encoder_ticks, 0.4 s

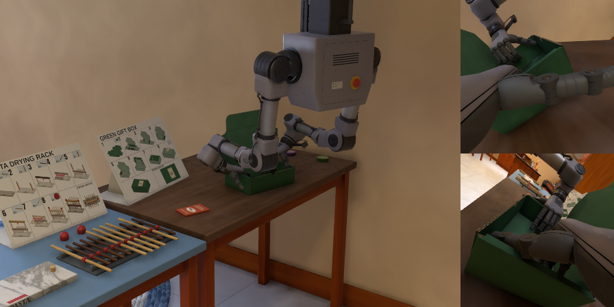R joints 8 -4 90 47 -95 -83, 416 -87 836, -2 24 -97, 1 97 24, 0, tips 93 31 98, 20 33 102, 5 29 99, -11 44 115, -27 39 98. L joints 5 -2 88 47 -91 -85, 398 107 803, -2 -21 -98, -4 98 -21, 94, tips 115 2 63, 26 -106 124, 5 -108 125, -16 -107 122, -39 -101 104. Torso joints 551. Base. Camera -1662 1582 1707, 79 -55 -28, -57 -82 0
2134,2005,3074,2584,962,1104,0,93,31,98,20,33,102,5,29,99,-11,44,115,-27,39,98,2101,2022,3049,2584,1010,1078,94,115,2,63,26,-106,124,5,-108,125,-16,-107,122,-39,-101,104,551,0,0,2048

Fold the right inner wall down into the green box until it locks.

2135,2030,3056,2628,956,1065,0,87,61,90,20,34,102,5,27,96,-11,44,114,-27,39,97,2107,2027,3013,2582,1011,1083,79,115,1,64,26,-106,124,5,-94,127,-16,-106,122,-40,-101,103,549,0,0,2048
